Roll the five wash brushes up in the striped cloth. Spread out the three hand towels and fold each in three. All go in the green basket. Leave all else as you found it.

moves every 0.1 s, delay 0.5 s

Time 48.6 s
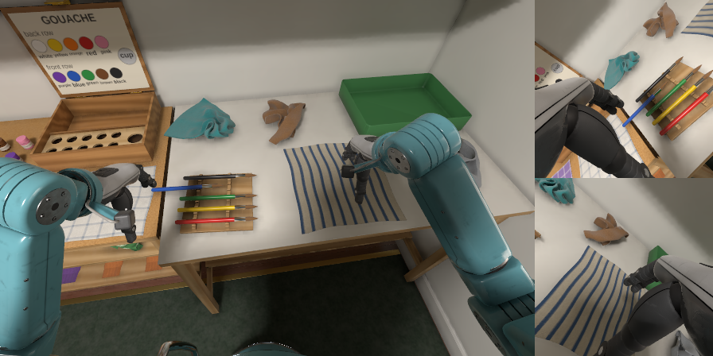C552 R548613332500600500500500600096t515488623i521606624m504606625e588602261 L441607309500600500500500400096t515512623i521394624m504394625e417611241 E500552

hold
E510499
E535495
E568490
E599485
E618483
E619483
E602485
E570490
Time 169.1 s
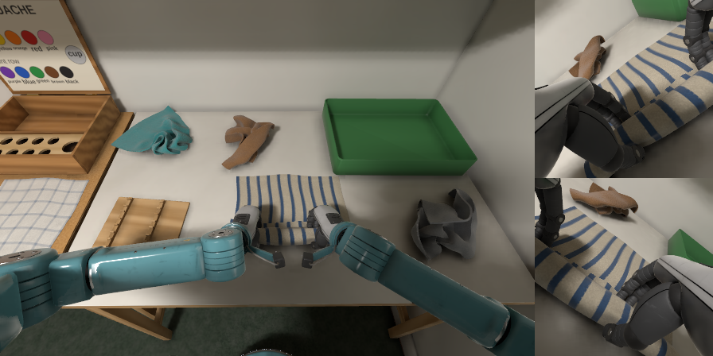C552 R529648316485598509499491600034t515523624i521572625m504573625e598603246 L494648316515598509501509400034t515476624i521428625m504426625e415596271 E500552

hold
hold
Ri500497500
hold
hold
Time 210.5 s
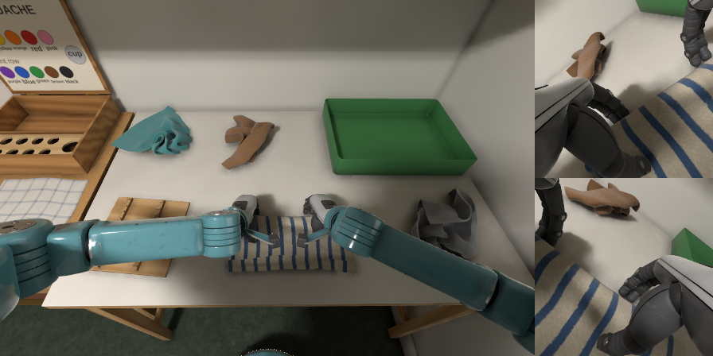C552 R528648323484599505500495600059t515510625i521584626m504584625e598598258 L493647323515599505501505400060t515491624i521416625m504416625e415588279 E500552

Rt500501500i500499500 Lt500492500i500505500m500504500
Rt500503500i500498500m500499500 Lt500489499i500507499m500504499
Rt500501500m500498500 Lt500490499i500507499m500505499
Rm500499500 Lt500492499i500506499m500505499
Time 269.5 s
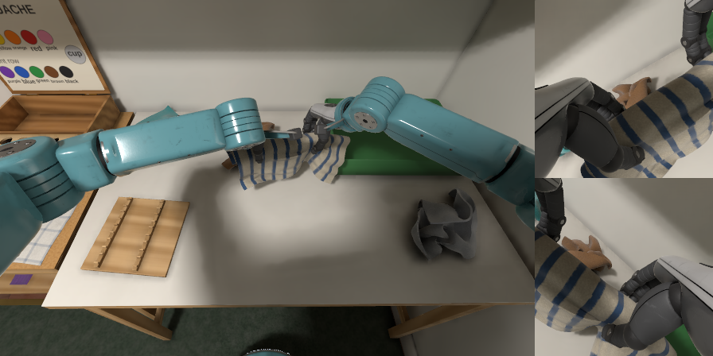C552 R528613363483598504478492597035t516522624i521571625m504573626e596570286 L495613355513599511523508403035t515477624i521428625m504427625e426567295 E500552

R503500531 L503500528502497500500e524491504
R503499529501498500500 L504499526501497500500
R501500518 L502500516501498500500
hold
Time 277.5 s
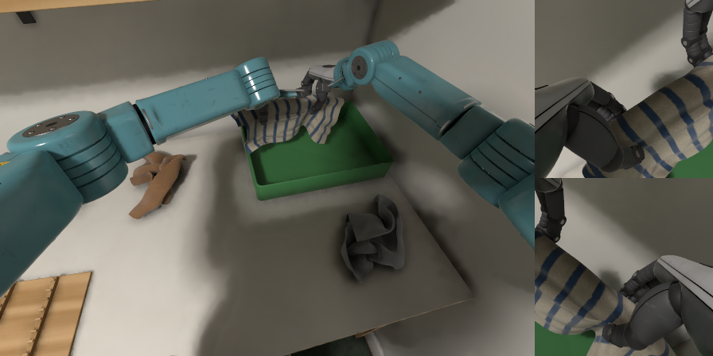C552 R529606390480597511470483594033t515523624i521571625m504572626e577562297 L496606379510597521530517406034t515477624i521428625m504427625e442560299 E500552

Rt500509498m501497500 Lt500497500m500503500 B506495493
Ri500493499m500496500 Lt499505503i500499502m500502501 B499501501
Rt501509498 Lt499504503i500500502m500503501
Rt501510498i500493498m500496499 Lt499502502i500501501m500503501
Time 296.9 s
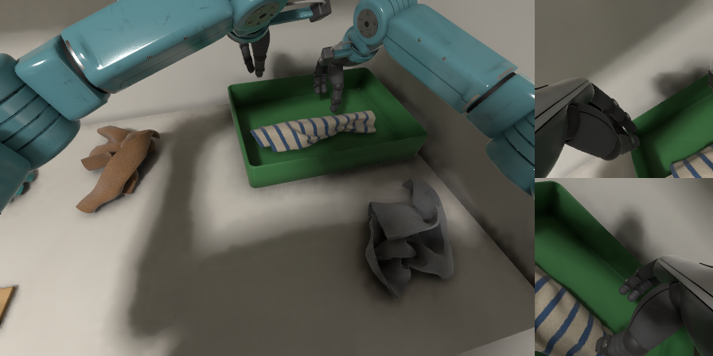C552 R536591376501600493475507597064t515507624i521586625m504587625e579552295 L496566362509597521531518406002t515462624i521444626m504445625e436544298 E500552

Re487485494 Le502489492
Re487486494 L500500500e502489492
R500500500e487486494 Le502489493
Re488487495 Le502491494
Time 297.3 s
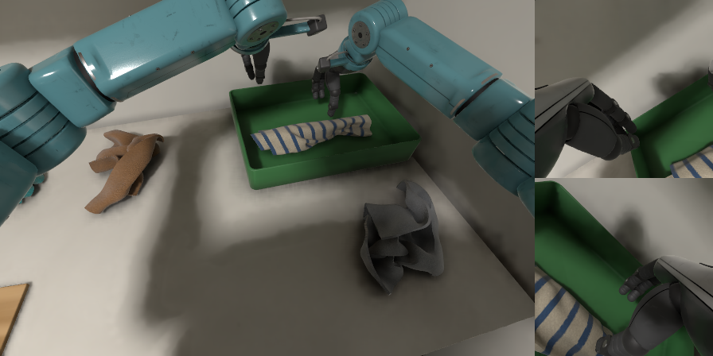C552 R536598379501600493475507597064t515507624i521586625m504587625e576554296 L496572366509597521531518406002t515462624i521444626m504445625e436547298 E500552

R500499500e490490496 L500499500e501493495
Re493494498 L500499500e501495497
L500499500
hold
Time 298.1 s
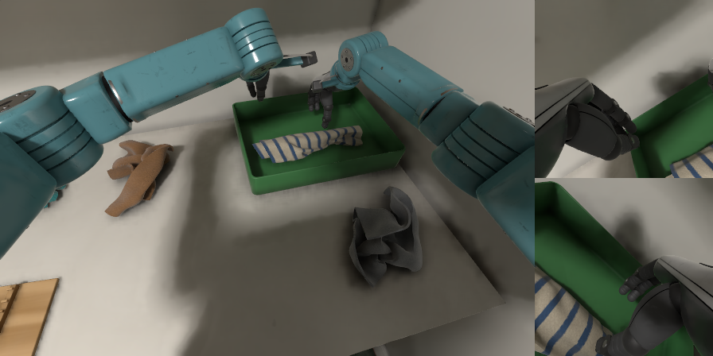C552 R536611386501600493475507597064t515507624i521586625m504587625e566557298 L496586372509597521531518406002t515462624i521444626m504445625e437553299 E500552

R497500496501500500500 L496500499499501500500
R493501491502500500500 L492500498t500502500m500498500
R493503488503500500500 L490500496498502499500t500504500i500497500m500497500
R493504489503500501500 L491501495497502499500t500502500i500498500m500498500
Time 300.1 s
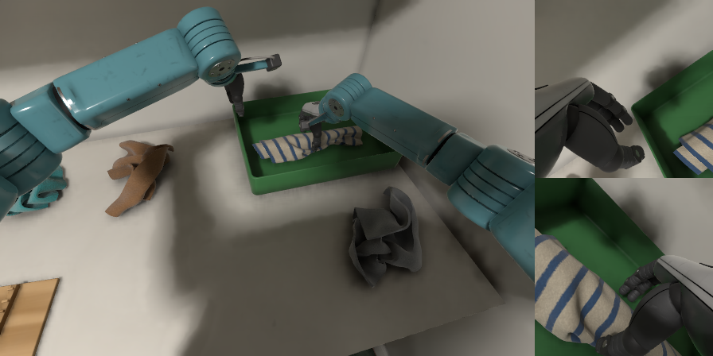C552 R530625378500600501475499597064t515507624i521586625m504587625e576569293 L485589366514598511525507404032t515476624i521430625m504429625e424555297 E500552

hold
L500500500
hold
Rt500502500i500499500
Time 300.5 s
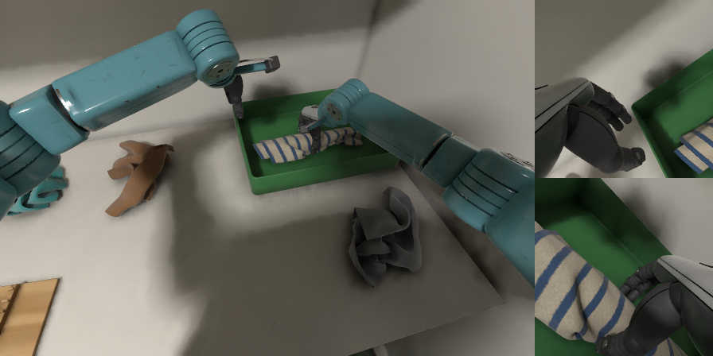C552 R530627378500600501475499597064t515507624i521586625m504587625e575570293 L484589366514598511525507404037t515479624i521427625m504427625e423556296 E500552

Rt500507500i500496500m500498500
Rt500501500i500499500m501500500
Rt500507500i500496500m500497500
Rt500501500i500499500m500499500
hold
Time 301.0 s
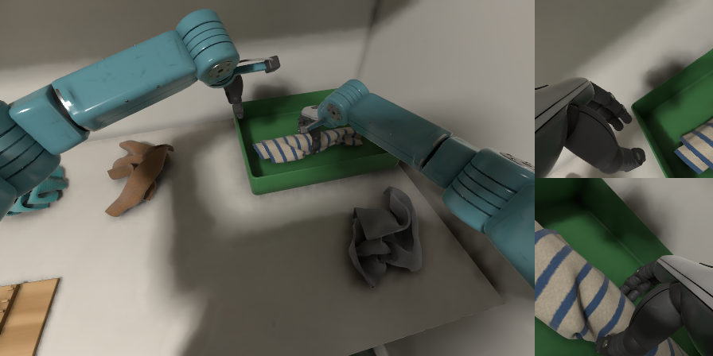C552 R530627378500600501475499597064t515507624i521586625m504587625e574570293 L484589366514598511525507404037t515479624i521427625m504427625e423556296 E500552

Rt500508500i500494500m500497500
Rt501514498i500491499m500495499
Rt501521497i499486498m500492499
Rt501519496i499486498m500491499
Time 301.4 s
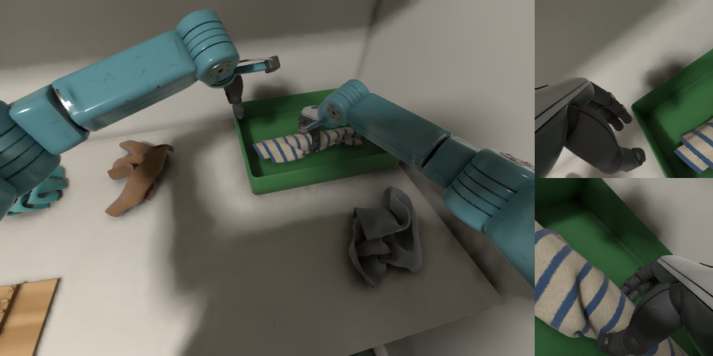C552 R530627378500600501475499597059t515511624i521584625m504586625e574570293 L484589366514598511525507404037t515479624i521427625m504427625e423556296 E500552

Rt501514497m500493499
Rt500507499i500492499m500495500
Rt500503500i500494499
Rt500500501i500496500
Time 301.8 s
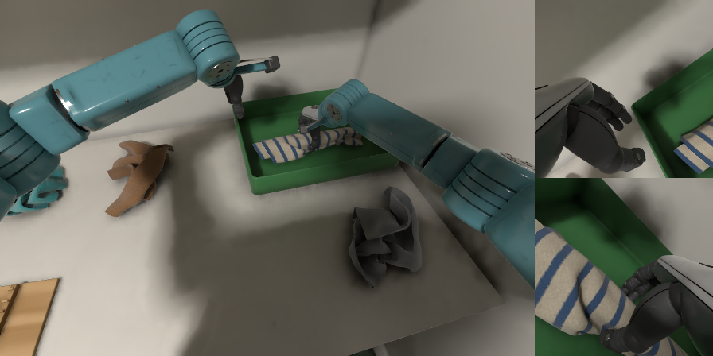C552 R530627378500600501475499597046t516519624i521578625m504582625e574570293 L484589366514598511525507404037t515479624i521427625m504427625e423556296 E500552

Rt501504499i500493499m500497500
Rt501505499
Rt501510497i500491498m500495499
Rt501514496i500489497m500495499
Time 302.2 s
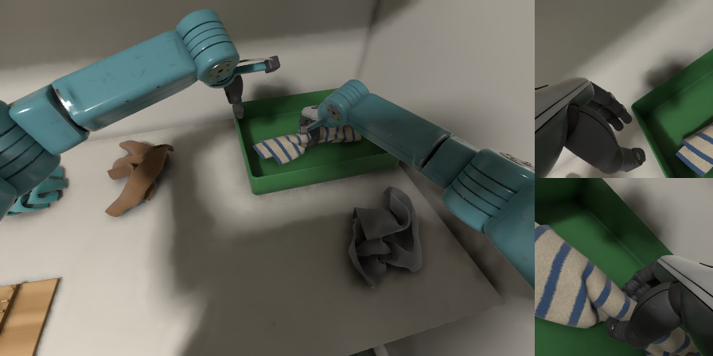C552 R530627378500600501475499597026t516531622i521570625m504573624e574570293 L484589366514598511525507404037t515479624i521427625m504427625e423556296 E500552

Rt502518494i500487496m500494498
Rt502518494i499487496m500495499
Rt502517494i499487496m500495499
hold
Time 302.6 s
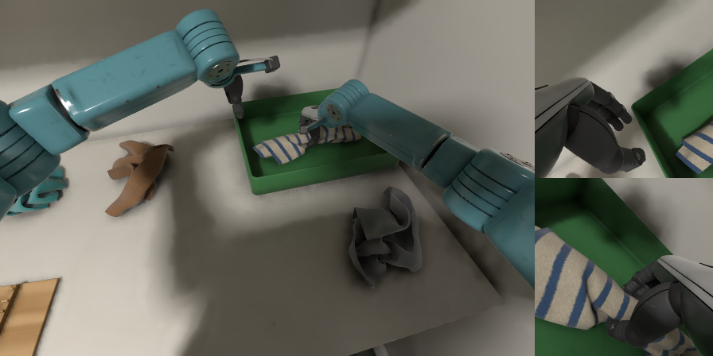C552 R530627378500600501475499597023t516531623i521567625m504570624e574570293 L484589366514598511525507404037t515479624i521427625m504427625e423556296 E500552

Rt503518493i500486496m500495499
Rt503519493i500486496m500495499
hold
Ri499486496m500495499
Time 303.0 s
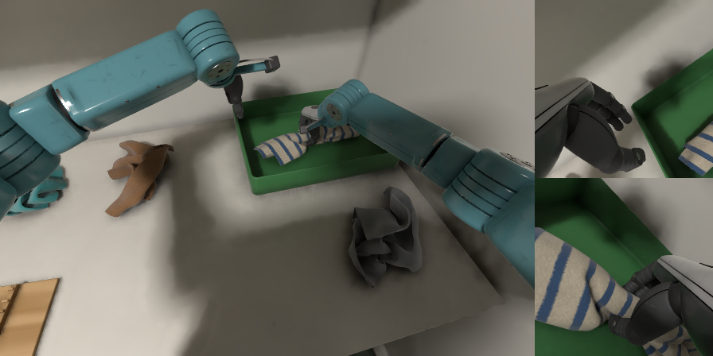C552 R530627378500600501475499597015t515535622i521564624m504566623e574570293 L484589366514598511525507404037t515479624i521427625m504427625e423556296 E500552

Rt503520493i499485496m500494499
Ri499485495
Rt503521492i499484495
Rm501493498
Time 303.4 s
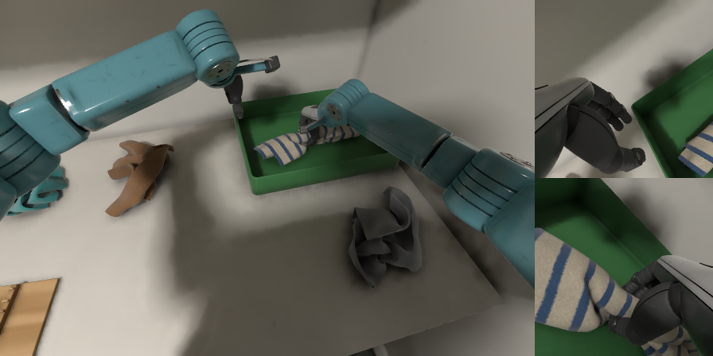C552 R530627378500600501475499597014t515535622i521563624m504565623e574570293 L484589366514598511525507404037t515479624i521427625m504427625e423556296 E500552

Rt503522492
R501502500500500500500i499484495
Rm500494498
Rt503523491m500494498
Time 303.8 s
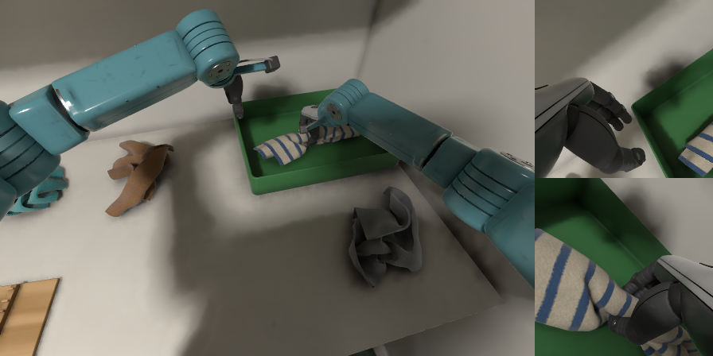C552 R530627378500600501475499597014t515535623i521563625m504564624e574570293 L484589366514598511525507404037t515479624i521427625m504427625e423556296 E500552

R500503499
Ri500484495m500494498
hold
hold
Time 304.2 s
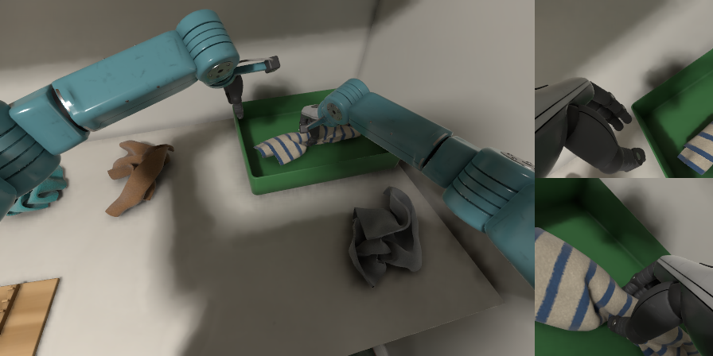C552 R530627378500600502475498597013t515534623i521562625m505563624e575570293 L484589366514598511525507404037t515479624i521427625m504427625e423556296 E500552

Rt503524491m500493498
Ri498484494
R500500500
R500497500m500493497
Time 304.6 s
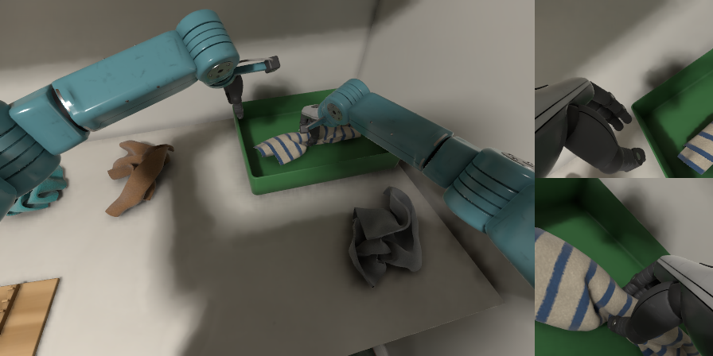C552 R530627378500600502475498597013t515534623i521561625m505562624e575570293 L484589366514598511525507404037t515479624i521427625m504427625e423556297 E500552

R500495500
R500493500i500484494
R500491500e503493502
R500490501
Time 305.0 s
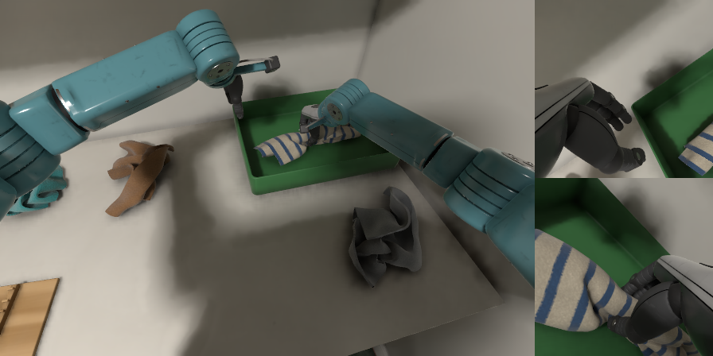C552 R530627378500600502475498597012t515534624i522561625m504562625e575570293 L484589366514598511525507404037t515479624i521427625m504427625e423556297 E500552

R499490501
R499490501
R500489501
R500489501501500500500
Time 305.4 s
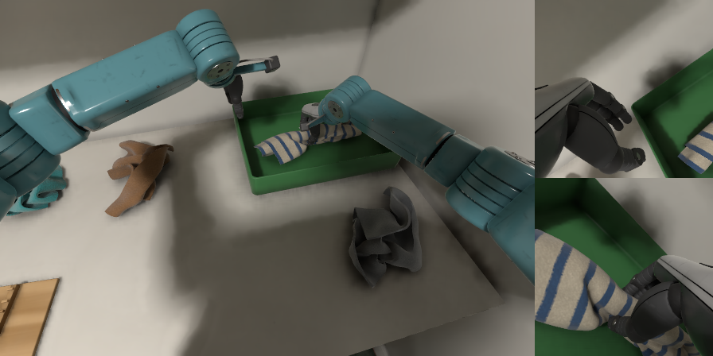C552 R530625378500600502475499597011t514535624i521560625m504562625e575569293 L484589366514598511525507404037t515479624i521427625m504427625e423556296 E500552

R500489502
R499488504501500501500
R499488504
R499487504501500500500
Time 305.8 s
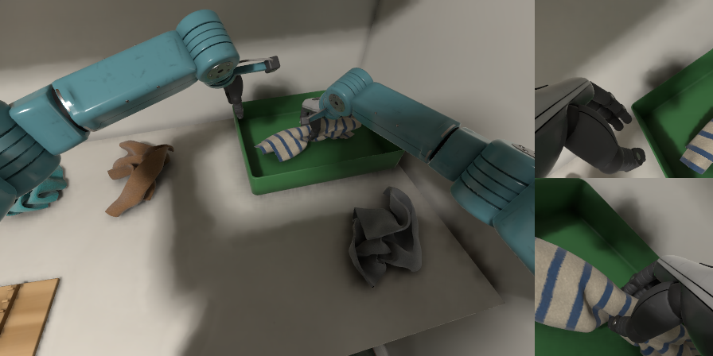C552 R530621378500600502475498597011t514535624i522560624m504562625e576567293 L484589366514598511525507404037t515479624i521427625m504427625e423556296 E500552

R500487505501500500500
R499487505
R499488504501500500500
R499489504
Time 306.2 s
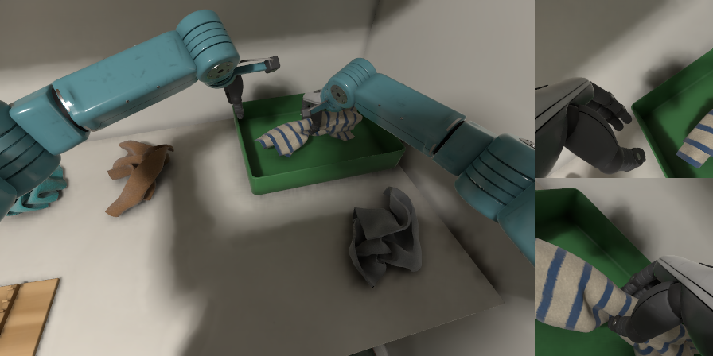C552 R530616379499600503475497597011t514535624i522560624m504562625e577565294 L484589366514598511525507404037t515479624i521427626m504427625e423556296 E500552

R500490504
R499490504501500501500
R499490504
R499490505
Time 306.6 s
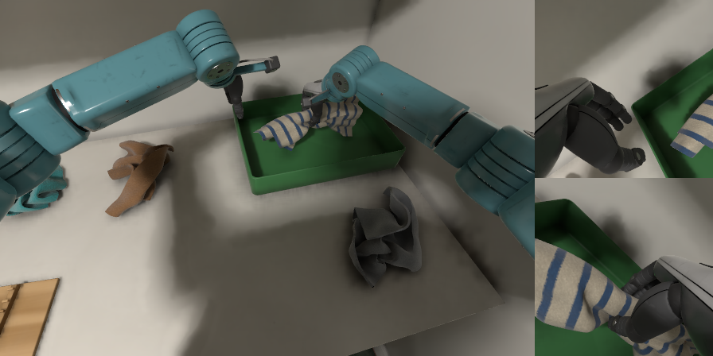C552 R529611381499600504475496597011t514535624i522560624m504562625e576563295 L484589366514598511525507404037t515479624i521427626m504427625e423556296 E500552

R499490505
R499491504
R499492504501500500500
R500492504
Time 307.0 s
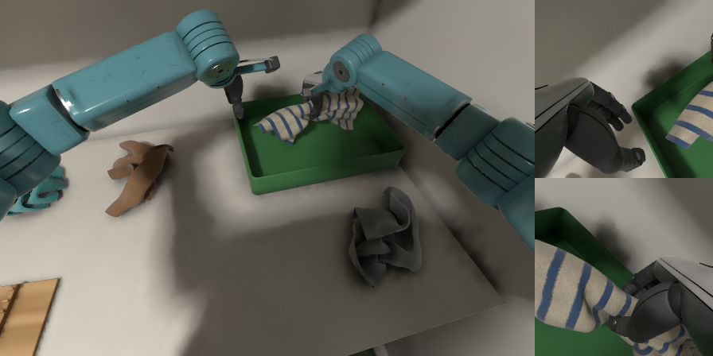C552 R529607383499600505475494597011t514535624i522560624m504562625e575561296 L484589366514598511525507404037t515479624i521427625m504427625e423556296 E500552

hold
hold
R500500500
hold
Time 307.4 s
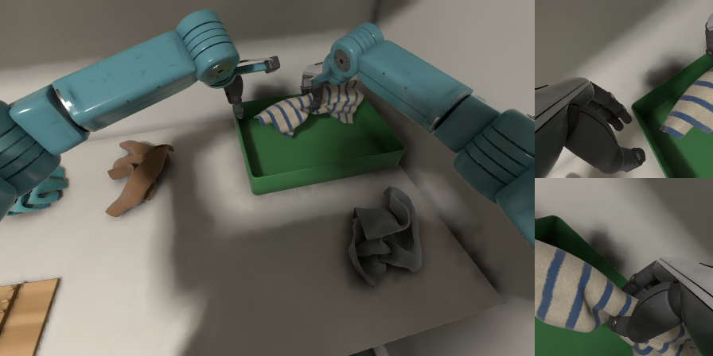C552 R529603385498600506475494597011t514535624i522560624m504562625e574558297 L484589366514598511525507404037t515479624i521427625m504427625e423556296 E500552

hold
hold
hold
R499505502501502500500
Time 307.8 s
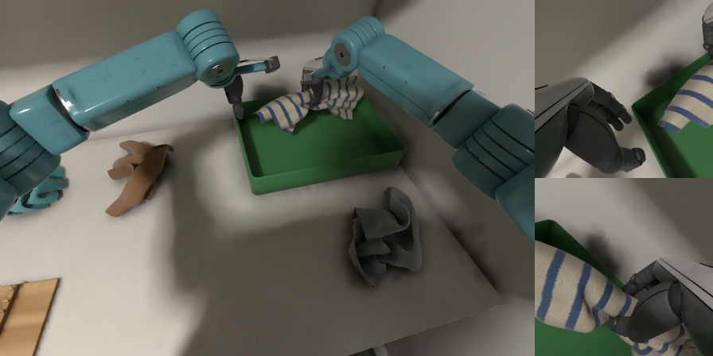C552 R528601386498600507475493597011t514535624i522560624m504562625e573557297 L484589366514598511525507404037t515479624i521427626m504427625e423556296 E500552

R499510505501503500500
R499512505501504500500
R500511504502504501500
R500511502502504501500 L500500500
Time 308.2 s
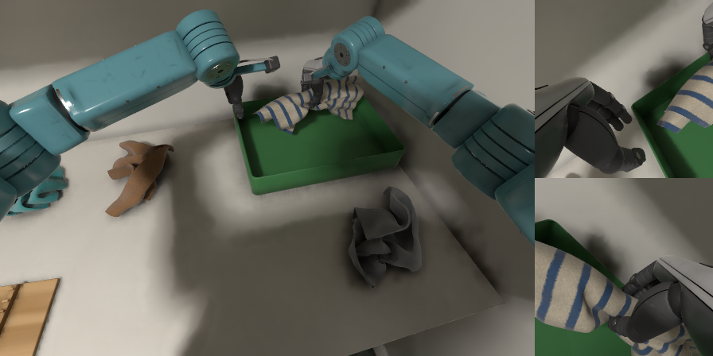C552 R528601386498600507475493597011t514535624i522560624m504562625e573557297 L484589366514598511525507404037t515479624i521427625m504427625e423556296 E500552

R501511502502504500500
R500511500500503500500
R500511499499502500500
R501510498
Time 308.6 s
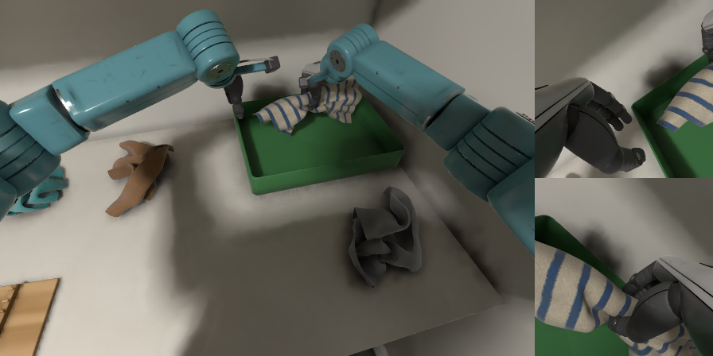C552 R528604388499600508479492597011t514535624i522560624m504562625e570559297 L484589366514598511525507404037t515479624i521427625m504427625e423556296 E500552

R502510497499501500500
R502510496498502500500
R502509495498502499500
R501508493497501499500
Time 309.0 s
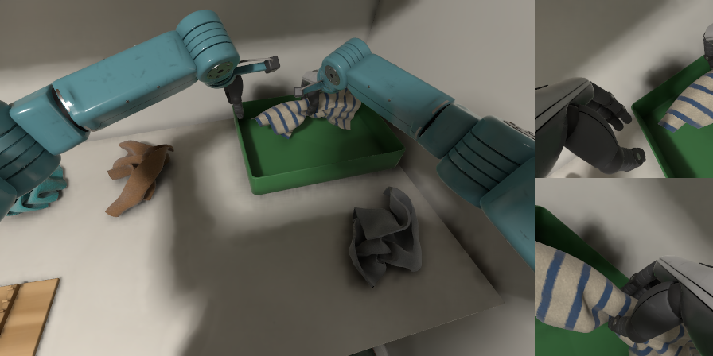C552 R528609388499600510484490598011t514535624i522560624m504562625e569561297 L484589366514598511525507404037t515479624i521427626m504427625e423556296 E500552

R502507492496501500500
R503507491496501500500e505499499
R503507490496500499500e507500499
R503506489496500499500e507502499
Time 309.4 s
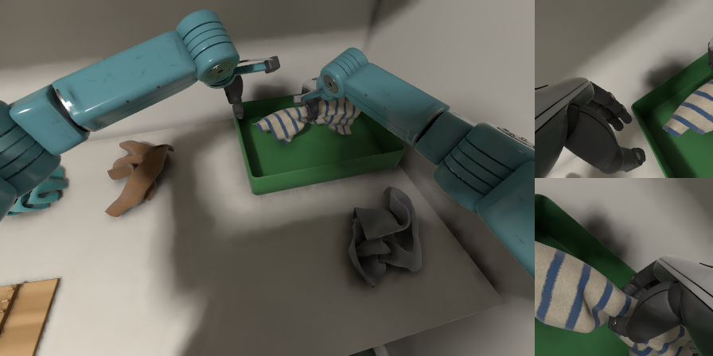C552 R529614387499600508486492599011t514535624i522560624m504562625e569563296 L484589366514598511525507404037t515479624i521427625m504427625e423556296 E500552

R503506488495501500500
R503505488496501500500
R503505487496500500500
R503504488495500499500
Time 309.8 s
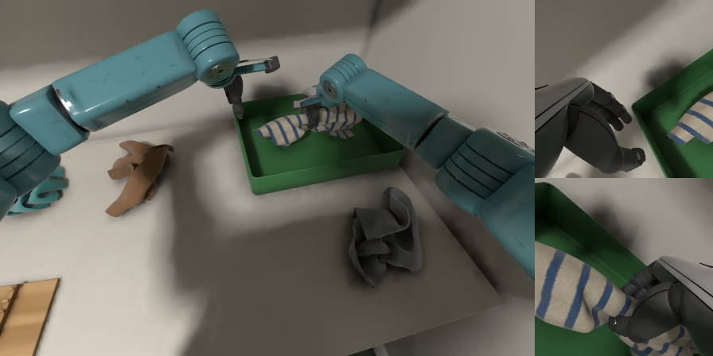C552 R530617384499600504488496599011t514535624i522560624m504562625e570564295 L484589366514598511525507404037t515479624i521427625m504427625e423556296 E500552

R504504489494500499500
R503504489494500499500
R503504489495500500500
R502504489495500500500
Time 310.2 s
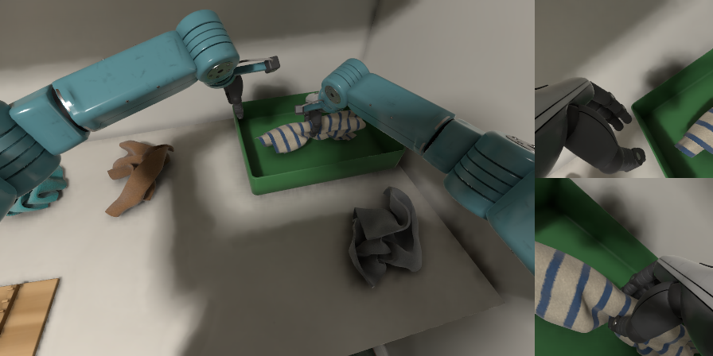C552 R531619379500600498488502599011t514535624i522560624m504562625e574565295 L484589366514598511525507404037t515479624i521427625m504427625e423556296 E500552

R502504489494500499500
R503503490494500499500
R503503491495500499500
R503503492496500500500
